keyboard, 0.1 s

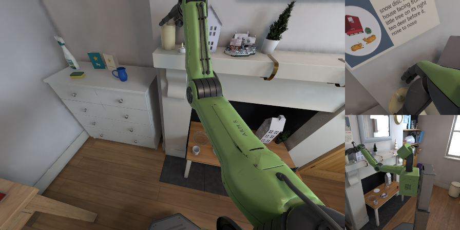R -13 90 691, -68 50 54, 62 0 78, 88, tips 15 -5 125, 24 99 126, 7 98 125, -10 40 66. Base. Head -14 45. Camera 951, 0 70 71, 100 0 0

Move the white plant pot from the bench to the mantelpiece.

> d1 r13 s6 x1
